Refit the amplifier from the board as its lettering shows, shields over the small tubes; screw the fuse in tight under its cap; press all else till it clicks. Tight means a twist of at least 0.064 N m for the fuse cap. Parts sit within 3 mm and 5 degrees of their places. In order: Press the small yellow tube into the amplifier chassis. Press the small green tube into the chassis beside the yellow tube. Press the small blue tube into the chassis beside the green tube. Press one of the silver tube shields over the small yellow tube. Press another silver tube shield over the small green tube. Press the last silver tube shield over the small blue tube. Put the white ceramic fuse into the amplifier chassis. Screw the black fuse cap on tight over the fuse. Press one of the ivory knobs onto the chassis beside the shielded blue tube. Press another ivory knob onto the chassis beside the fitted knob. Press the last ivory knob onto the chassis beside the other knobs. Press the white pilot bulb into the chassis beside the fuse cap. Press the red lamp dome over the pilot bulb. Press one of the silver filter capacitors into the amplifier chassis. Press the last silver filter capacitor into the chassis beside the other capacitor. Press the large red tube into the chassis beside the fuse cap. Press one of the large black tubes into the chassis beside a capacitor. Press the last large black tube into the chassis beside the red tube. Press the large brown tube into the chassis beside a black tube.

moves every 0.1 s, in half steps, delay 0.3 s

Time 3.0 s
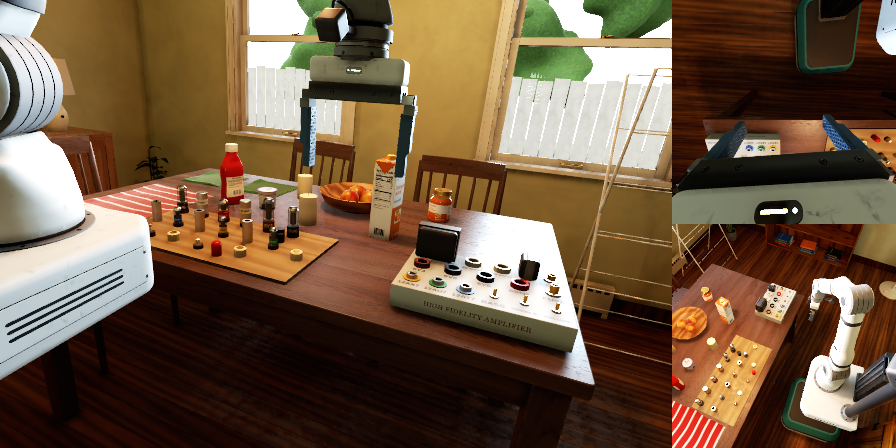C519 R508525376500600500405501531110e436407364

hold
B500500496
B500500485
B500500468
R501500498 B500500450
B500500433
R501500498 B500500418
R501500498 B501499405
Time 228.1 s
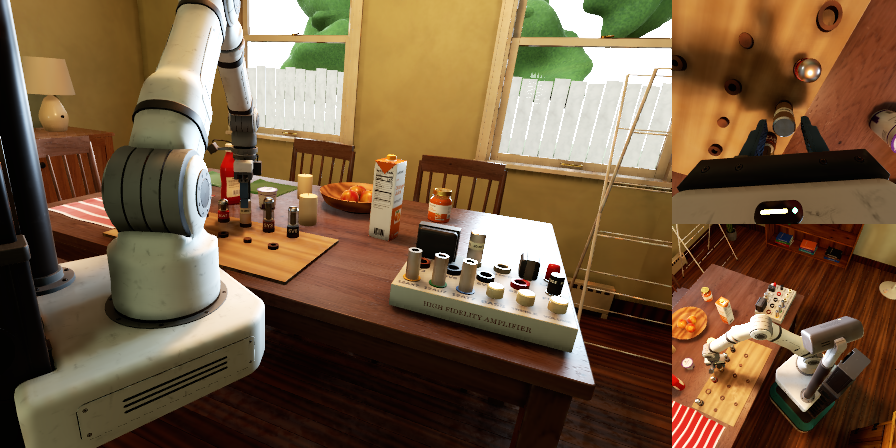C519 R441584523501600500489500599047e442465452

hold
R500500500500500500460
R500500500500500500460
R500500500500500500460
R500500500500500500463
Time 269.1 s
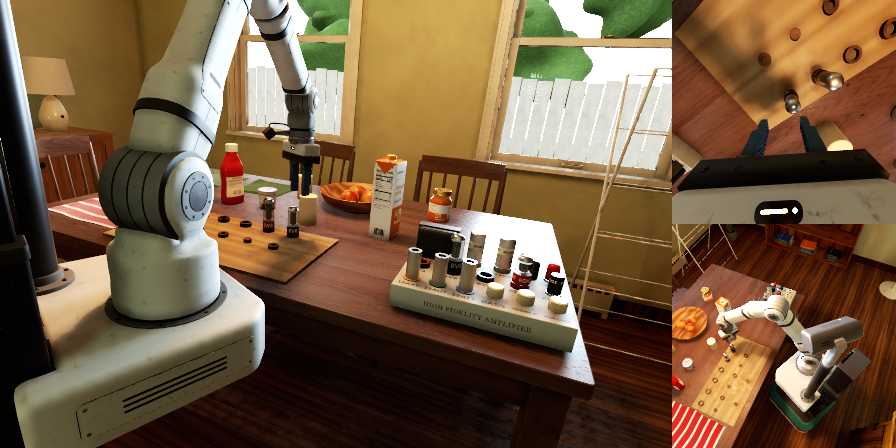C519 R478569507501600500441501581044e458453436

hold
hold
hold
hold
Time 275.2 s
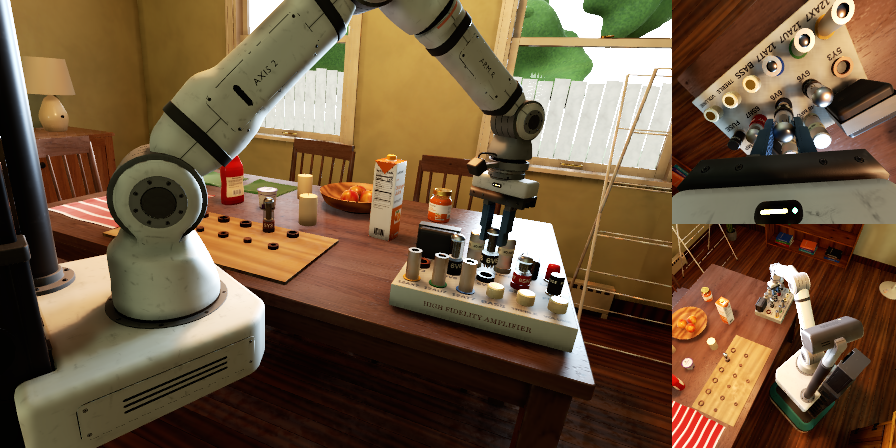C519 R582567433500600500441500581027e507462405

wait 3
R500506500
R500512500
R500516500
R498516499
R498516499
R500514500
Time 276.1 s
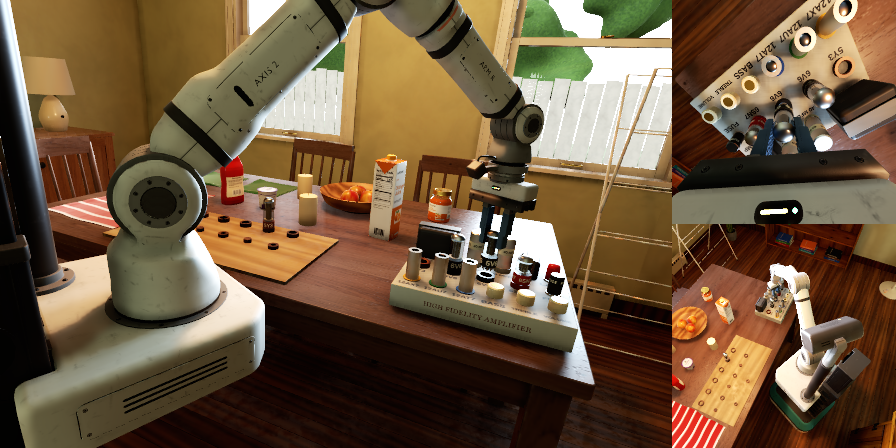C519 R582570433500600500441500581027e508463406

R500514500
R500516500
R500516500
R500516500
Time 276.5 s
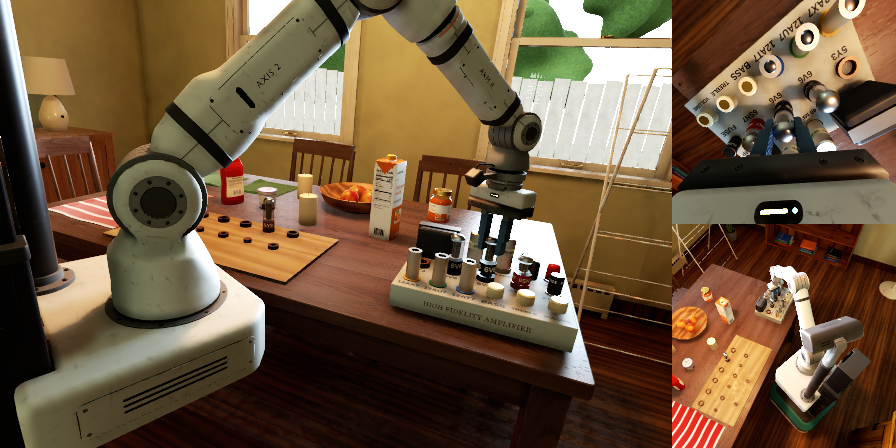C519 R582573433500600500441500581027e509464406

R500520500
R500522500
R500522500
hold
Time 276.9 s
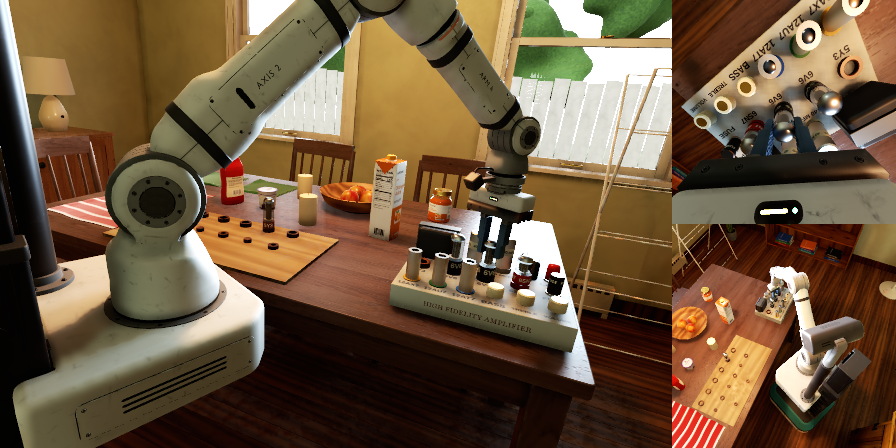C519 R582574433501600500441500581027e509465406

hold
R500508500
R500498500
R500496500
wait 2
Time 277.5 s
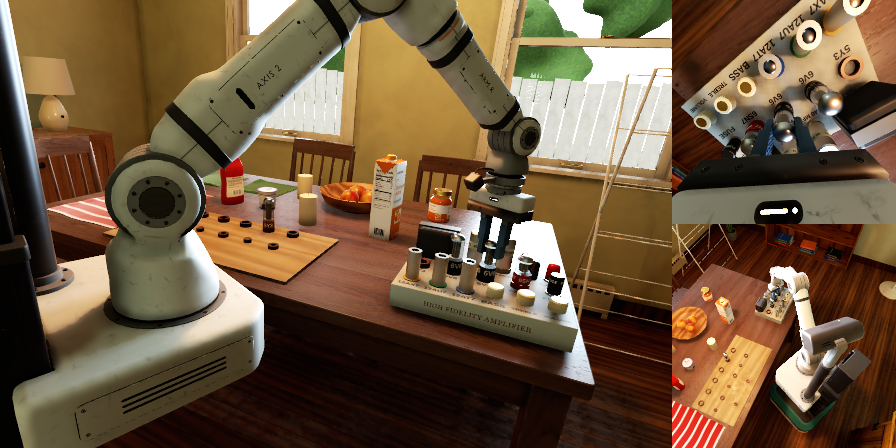C519 R582574433501600500441500581027e509464406

hold
hold
hold
R500498500500500500512
R500500500
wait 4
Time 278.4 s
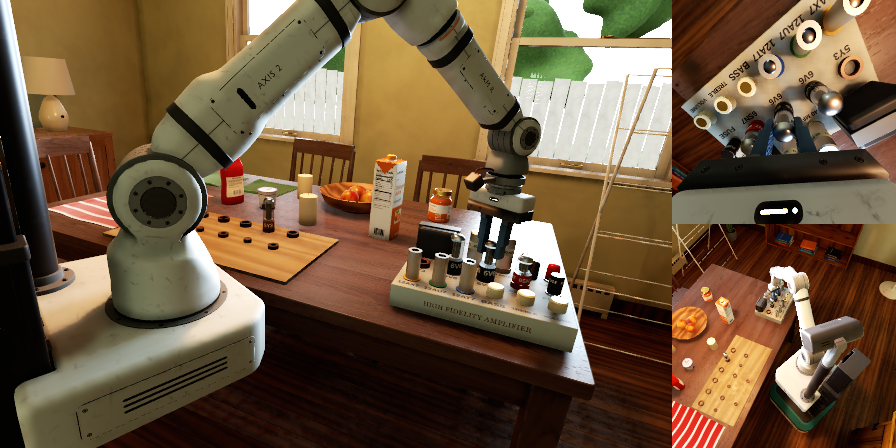C519 R582574433501600500441500581035e509464406

R500484500
R500468500
R498452499
R493450502499500502505
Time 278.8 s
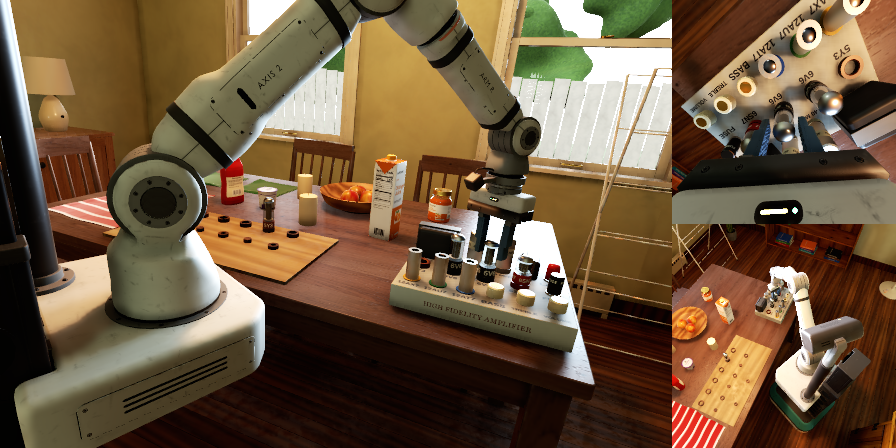C519 R582573433500600500441500581039e509464406

R470460519
R442476539500500500500
R420486554
R410492559
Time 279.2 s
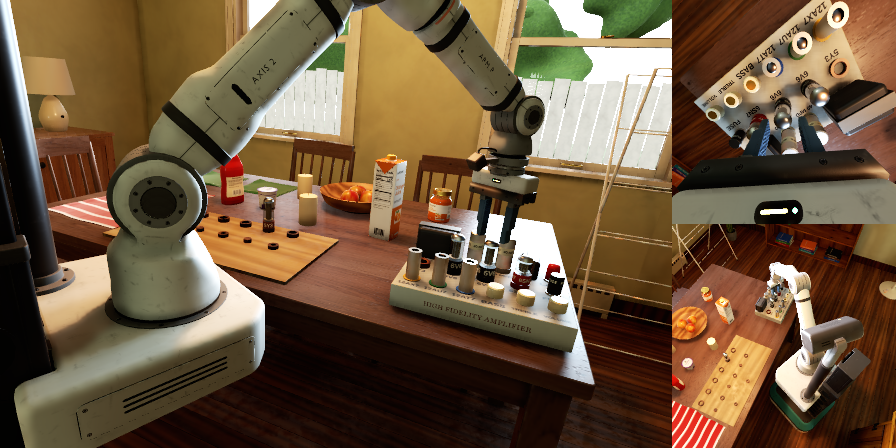C519 R580564435500600500441500581044e504460405

R406494560
R406496560
R406498560
R408498561
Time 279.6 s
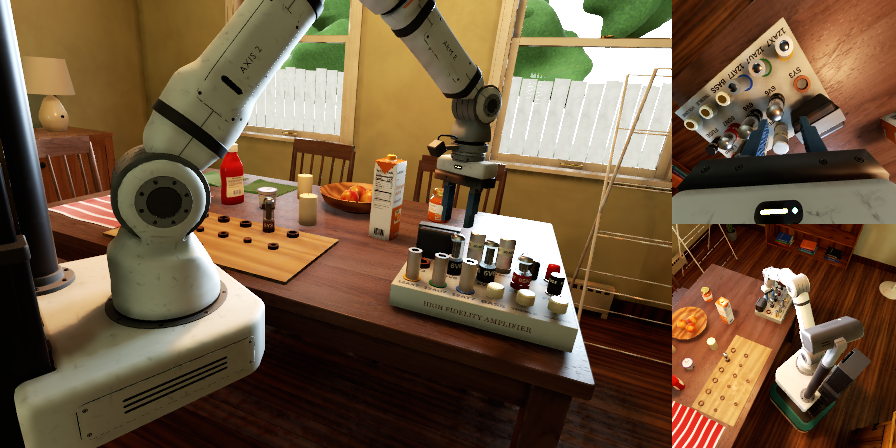C519 R562562447501600500441501581044e493453409

R408498561
R406498560
R408498561
R408500559
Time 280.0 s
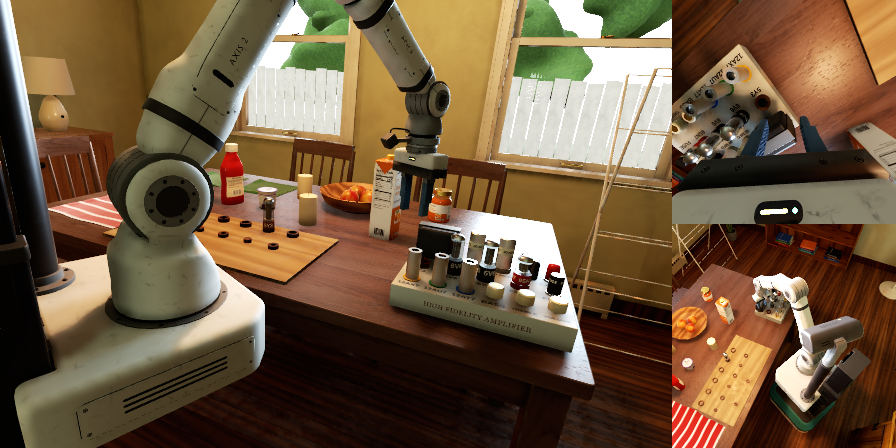C519 R542561460501600500441501581044e482449413

R408500559
R408500561
R406500560
R408500561
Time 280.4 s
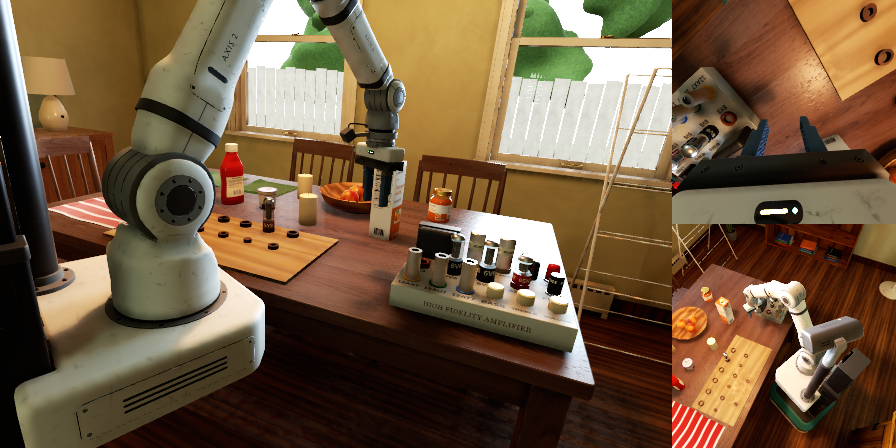C519 R522561473501600500441501581044e473447417

R408500561502500501500
R408500561
R408502561
R408504561
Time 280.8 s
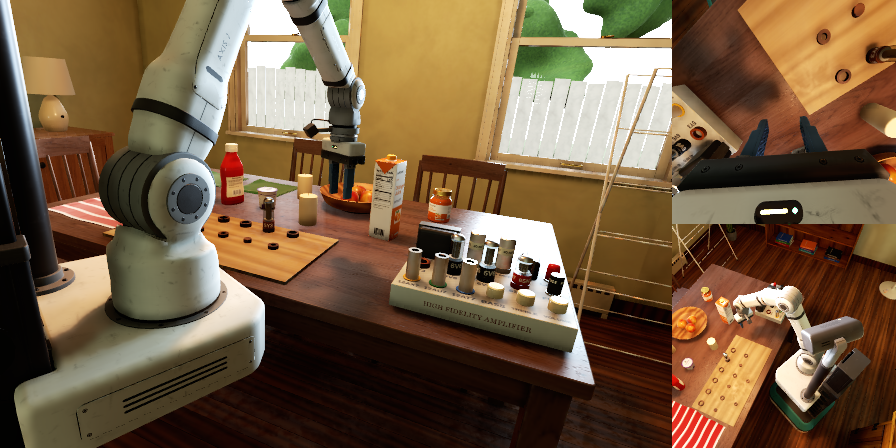C519 R502561487501600500441500581044e465447421

R408506561
R408506561
R408510561
R410514559
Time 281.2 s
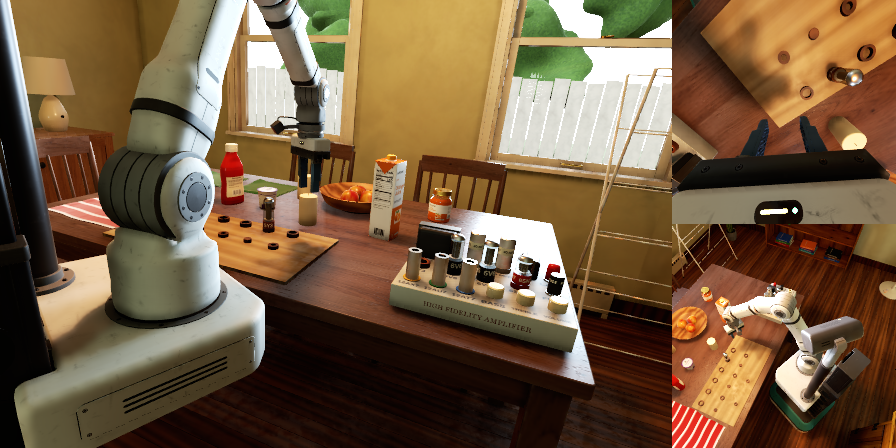C519 R482562500501600500441500581044e458449428

R423520550
R438526540
R465530522
R488530507
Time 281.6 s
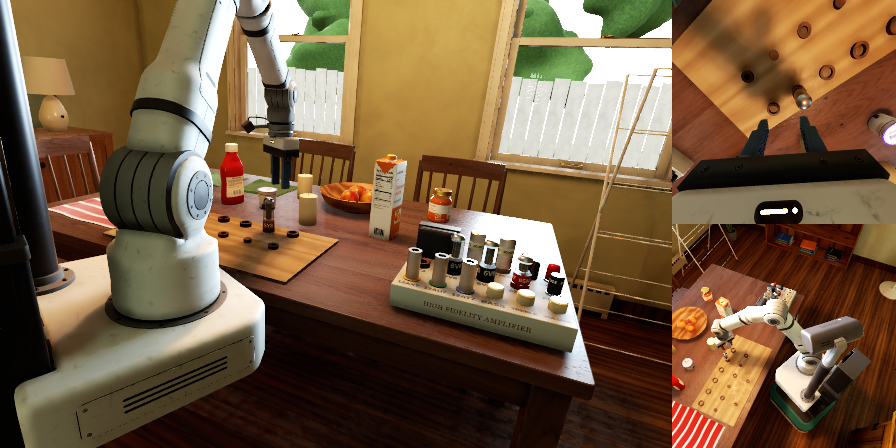C519 R464565512501600500441500581044e452453437

R500518500
hold
hold
hold
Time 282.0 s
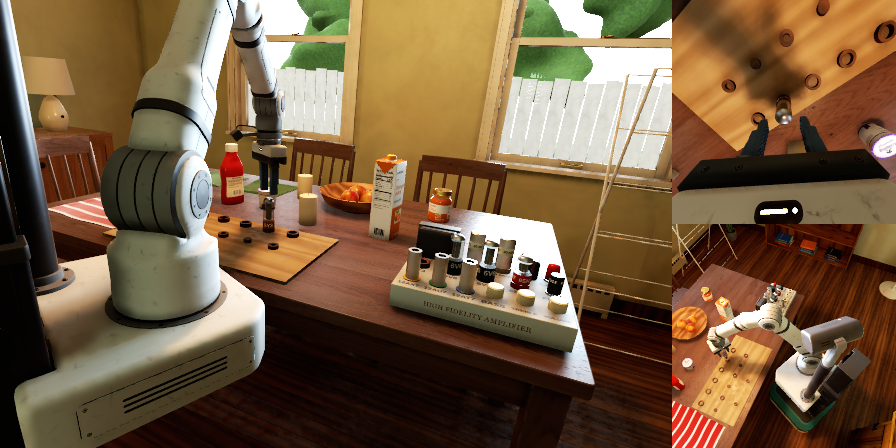C519 R459571515501600501441500581044e450456441

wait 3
R500512500
R500524500
R500538500
R500544500
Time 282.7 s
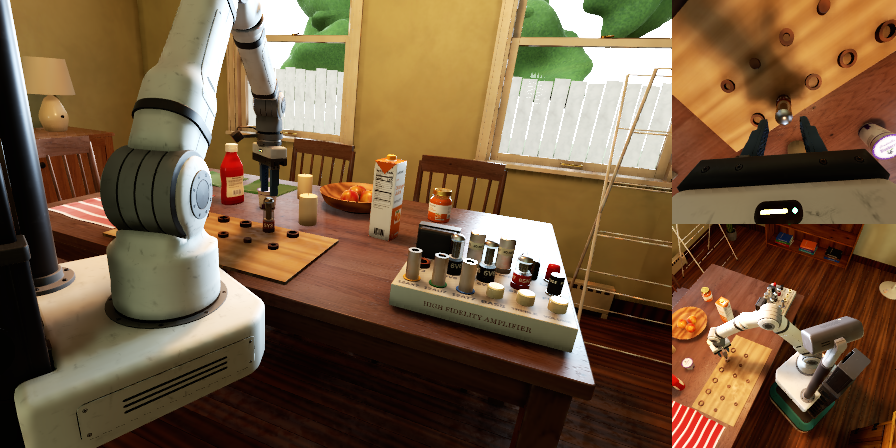C519 R459571515500600501441499581044e450456441

R501538498
R500524500
R500512500
hold
